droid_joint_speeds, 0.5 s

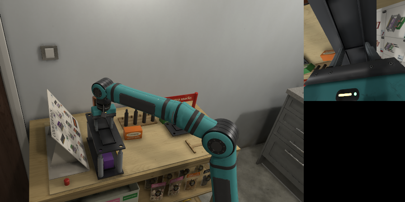R joints -46 11 81 0 87 39, 555 519 208, 0 0 -100, -13 99 0, 63. Camera -411 613 985, 80 -28 -53, -26 -96 10

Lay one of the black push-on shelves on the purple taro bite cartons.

[0.00, 0.00, 0.03, 0.00, -0.03, 0.00, 0.49]
